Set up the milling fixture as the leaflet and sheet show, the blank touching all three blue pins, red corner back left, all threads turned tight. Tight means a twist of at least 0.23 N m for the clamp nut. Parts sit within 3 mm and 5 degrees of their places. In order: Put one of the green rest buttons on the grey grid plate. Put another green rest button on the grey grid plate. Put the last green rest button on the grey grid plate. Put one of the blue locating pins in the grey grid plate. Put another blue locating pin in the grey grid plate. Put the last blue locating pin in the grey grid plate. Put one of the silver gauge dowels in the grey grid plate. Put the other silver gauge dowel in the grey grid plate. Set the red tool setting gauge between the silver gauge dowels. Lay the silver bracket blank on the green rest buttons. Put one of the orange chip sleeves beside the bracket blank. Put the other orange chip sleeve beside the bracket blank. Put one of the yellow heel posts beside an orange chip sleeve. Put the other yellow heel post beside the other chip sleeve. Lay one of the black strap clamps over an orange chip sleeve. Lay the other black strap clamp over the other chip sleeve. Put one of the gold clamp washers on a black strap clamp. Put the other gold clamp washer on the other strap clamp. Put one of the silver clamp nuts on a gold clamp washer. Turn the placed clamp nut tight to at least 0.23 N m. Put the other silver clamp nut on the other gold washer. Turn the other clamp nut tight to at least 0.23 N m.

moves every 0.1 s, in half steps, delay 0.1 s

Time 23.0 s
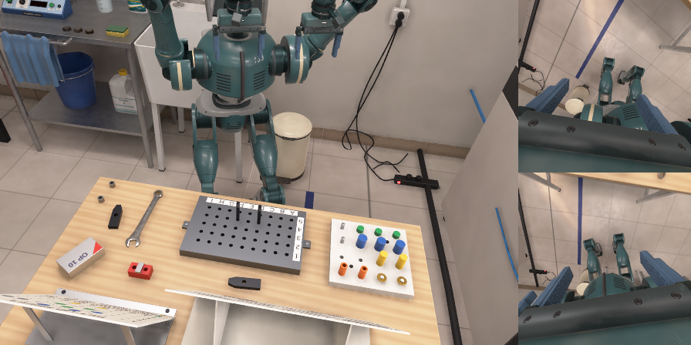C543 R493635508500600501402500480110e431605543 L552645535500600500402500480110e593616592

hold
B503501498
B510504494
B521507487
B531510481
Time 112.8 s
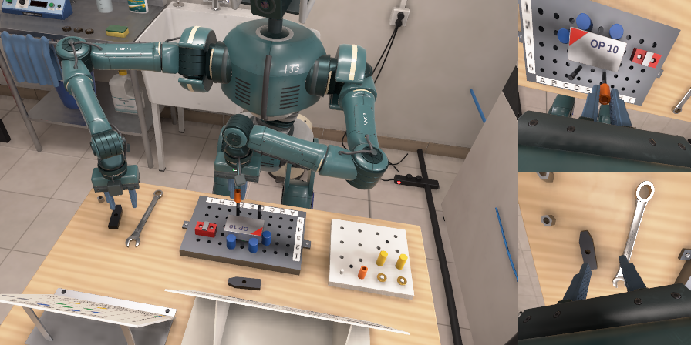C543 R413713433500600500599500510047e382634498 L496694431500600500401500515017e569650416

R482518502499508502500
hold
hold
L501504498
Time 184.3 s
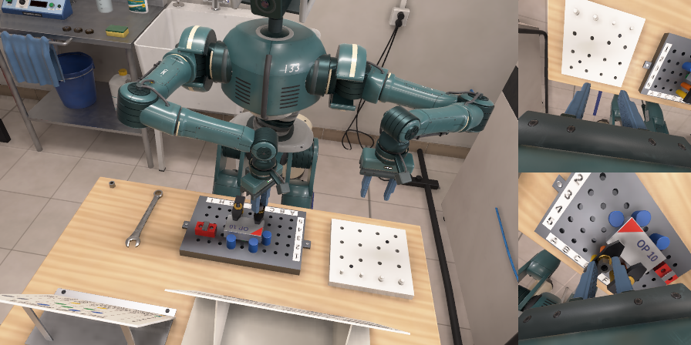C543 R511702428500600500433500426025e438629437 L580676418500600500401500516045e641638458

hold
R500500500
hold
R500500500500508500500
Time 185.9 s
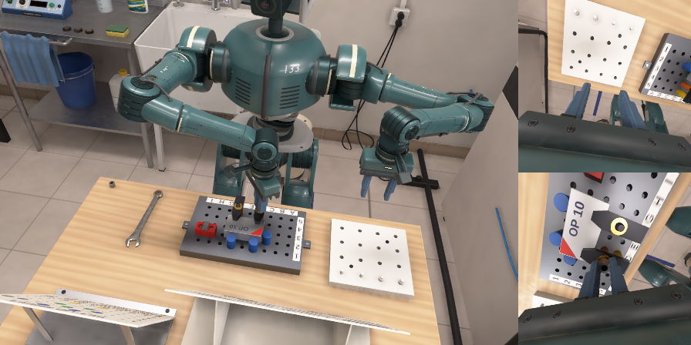C543 R512702428500600500479500598016e440625437 L580676418500600500401500516045e641638458

R497500501498620499500
R497500501498620499500
R497500501500618500500
R497500501500616500500
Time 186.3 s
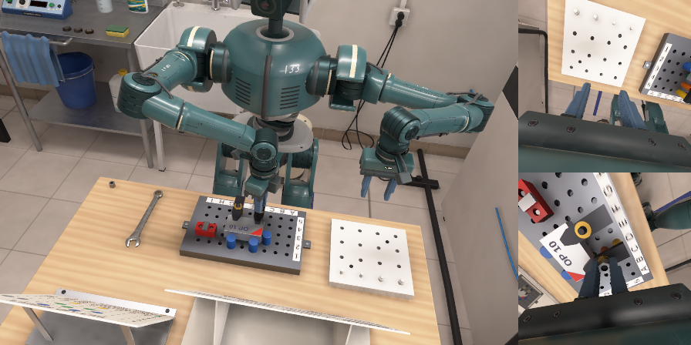C543 R512702428500600500562500578016e440623437 L580676418500600500401500516045e641638458

R497500501499618502500
R499500502500618500500e508480503
R499500502498618499500
R499500502499618502500
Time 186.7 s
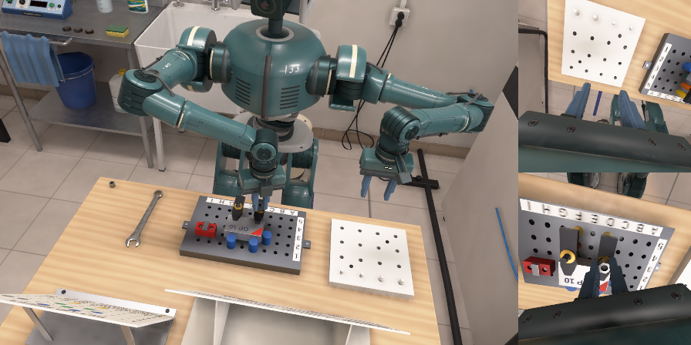C543 R512702428500600500599500514016e441620437 L580676418500600500401500516045e641638458

R499500502500618500500
R499500502498618499500
R499500502498620499500
R499500502500610500500
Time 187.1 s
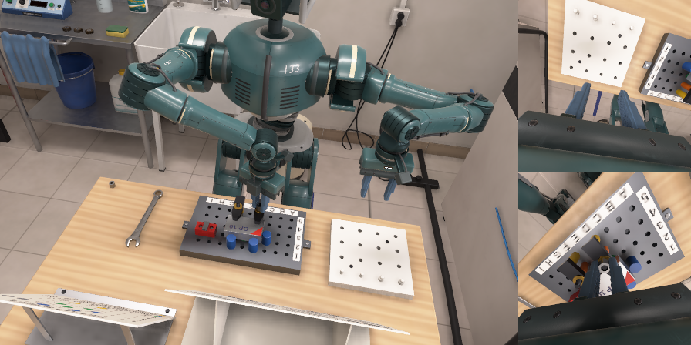C543 R512702428500600500574500433016e443617438 L580676418500600500401500516045e641638458

R499500502500572500500
hold
hold
hold
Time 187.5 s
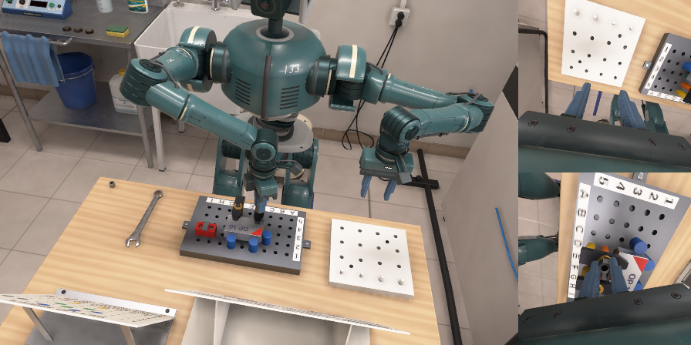C543 R512702428500600500530500405016e444615438 L580676418500600500401500516045e641639458

R500498500500500500510
R500498500500500500509
hold
R500500500
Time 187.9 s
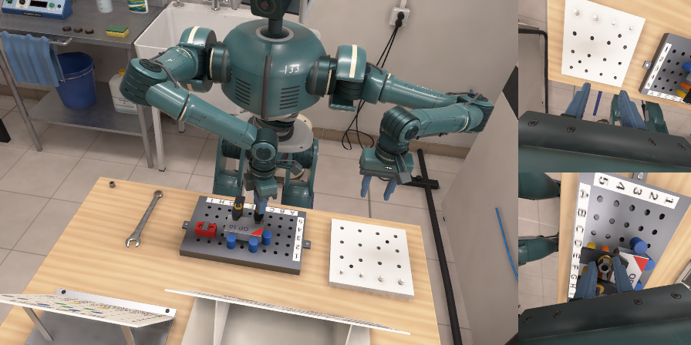C543 R511702428500600500530500405025e444615438 L580676418500600500401500516045e641639458

R500500500500474500500
R500500500500428500500
R500502500500394500500e494508498
R500502500502382501500
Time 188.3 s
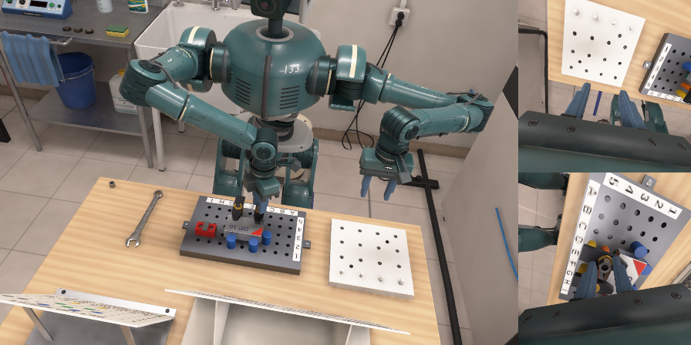C543 R511702428500600500551500414025e443616438 L580676418500600500401500516045e641639458

R500500500502382501500
R500500500500382500500
R500500500500380500500
R500500500499382502500
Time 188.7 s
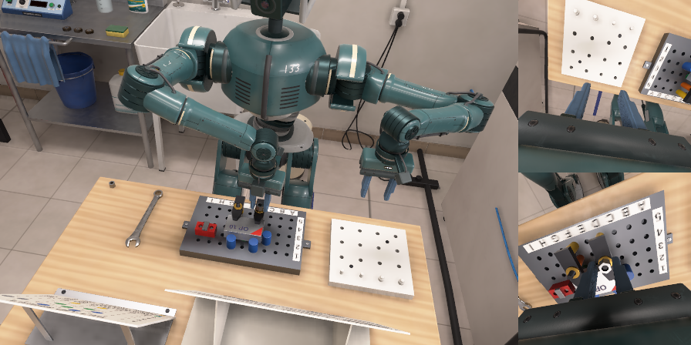C543 R511702428500600500599500484025e442619438 L580676418500600500401500516045e641638458

R500500500502382501500
R500500500502380501500
R501500498500382500500e498508499
R500500500500384500500
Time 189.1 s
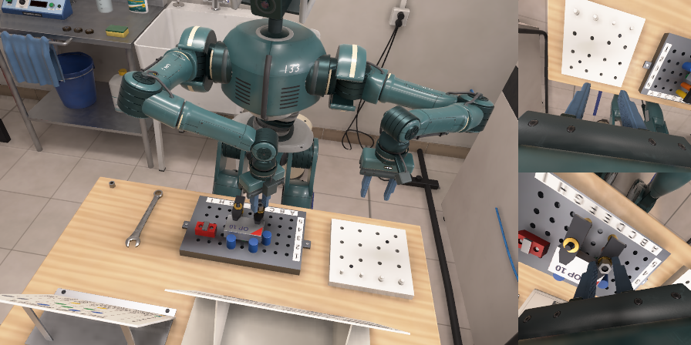C543 R511702428500600500567500574025e440623437 L580676418500600500401500516045e641638458

R500500500502382501500
R500500500502382501500
R500500500500382500500
R500500500500382500500e497504501
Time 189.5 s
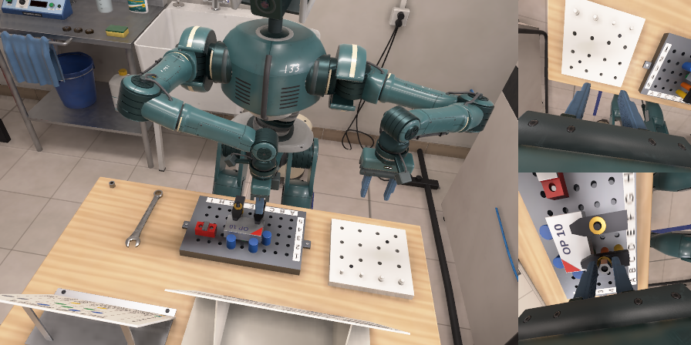C543 R512702428500600500498500600025e440625437 L580676418500600500401500516045e641638458

R500500500502380501500
R500500500502382501500
R500500500502380501500
R500500500500380500500
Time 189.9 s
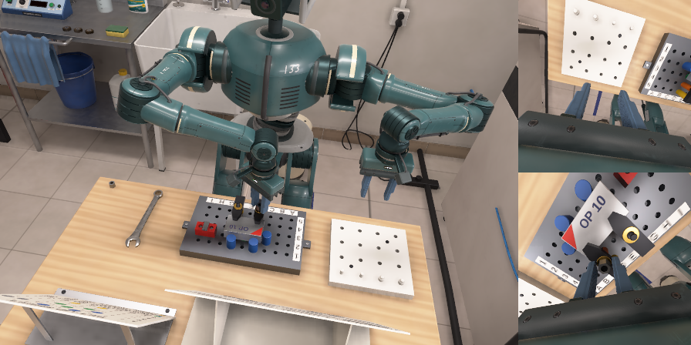C543 R511702428500600500423500563025e439626437 L580676418500600500401500516045e641638458

R500500500500382500500e500502500
R500500500502382501500
R500500500501382503500
R500500500500380500500
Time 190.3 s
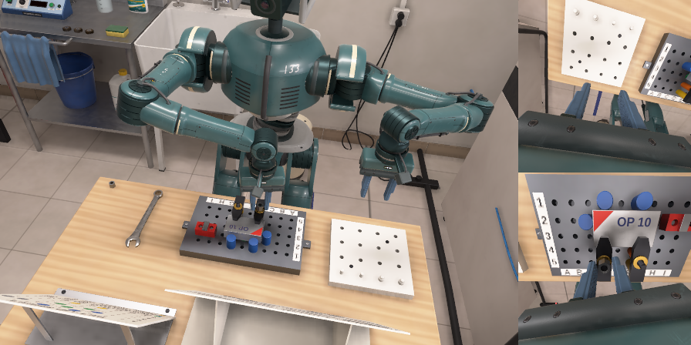C543 R511702428500600500402500481025e439627437 L580676418500600500401500516045e641639458

R500500500500406500500
R500500500500454500500
hold
hold
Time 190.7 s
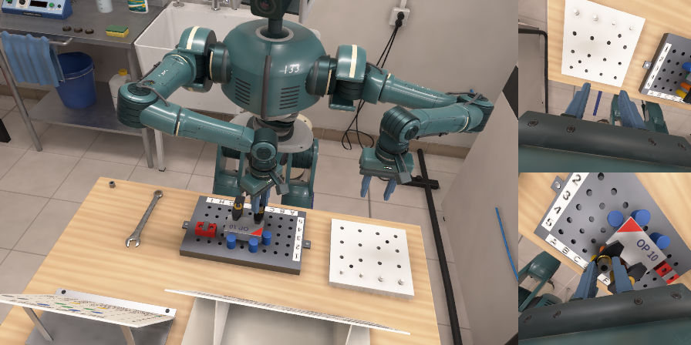C543 R511702428500600500432500426025e438629437 L580676418500600500401500516045e641639458

hold
R500500500500500500475
hold
hold
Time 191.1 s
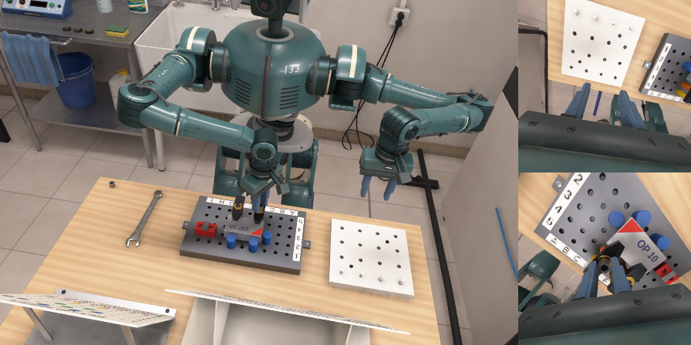C543 R512702428500600500433500426017e438629437 L580676418500600500401500516045e641639458

hold
R500500500500526500500
R500500500500572500500e504488501
R500500500500606500500
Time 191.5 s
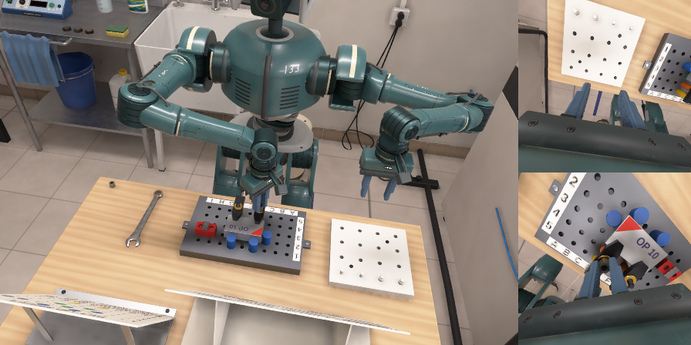C543 R512702428500600500423500436016e438629437 L580676418500600500401500516045e641639458

R500500500500618500500
R500500500498620499500
R498500499498618499500
R498500499498620499500
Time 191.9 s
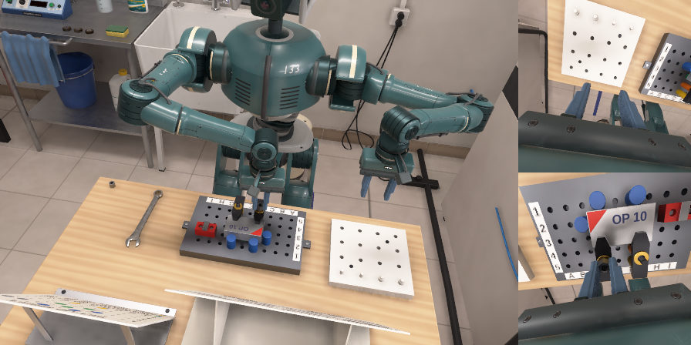C543 R512702428500600500401500516016e439627437 L580676418500600500401500516045e641639458

R498500499498620499500
R498500499498618499500e502488501
R498500499498618499500
R498500499498620499500
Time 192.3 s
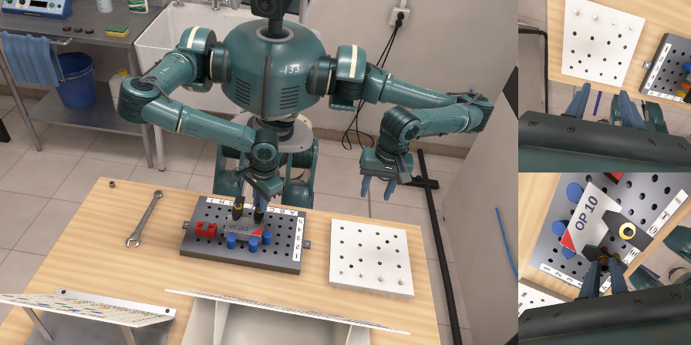C543 R512702428500600501449499586016e440626437 L580676418500600500401500516045e641639458

R497500501497618501500
R497500501497618501500
R497500501497618501500e503482502
R497500501498620499500
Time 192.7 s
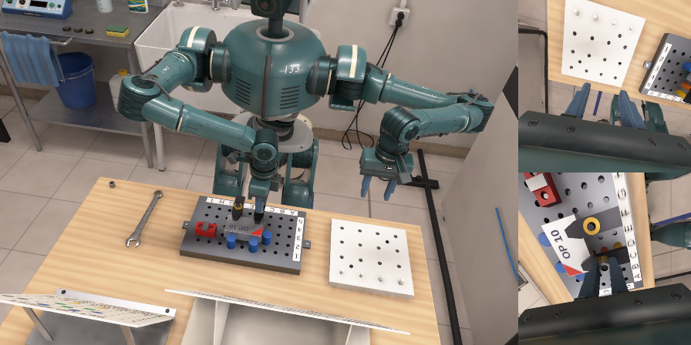C543 R512702428500600501533499595016e440625437 L580676418500600500401500516045e641638458

R497500501498620499500
R497500501497618501500
R499500502499618502500
R499500502500618500500
